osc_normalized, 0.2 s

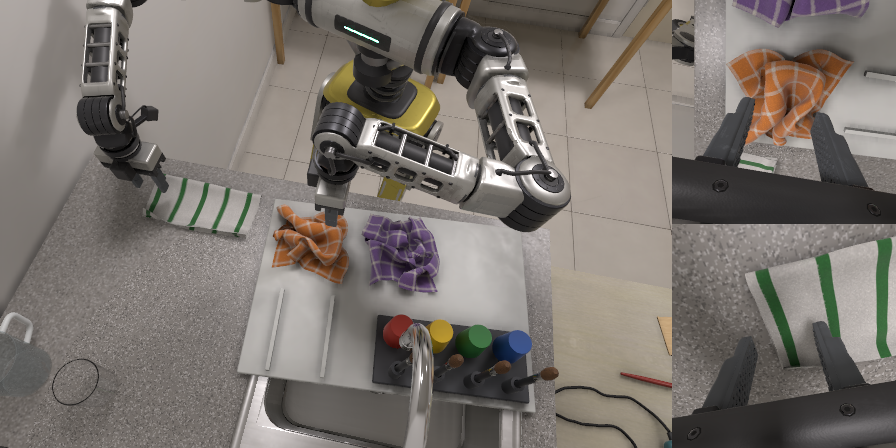R 494 -276 220, -2 5 -100, -31 95 5, 49. L 389 114 332, 0 0 -100, 94 34 0, 49. Base. Camera 730 299 1011, -41 -22 -89, -52 85 3

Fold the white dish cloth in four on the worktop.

[0.002, 0.002, -0.085, -0.003, 0.000, 0.034, 0.12, 0.000, 0.000, 0.000, 0.000, 0.000, 0.000, 0.10, 0.000, 0.000, 0.000]
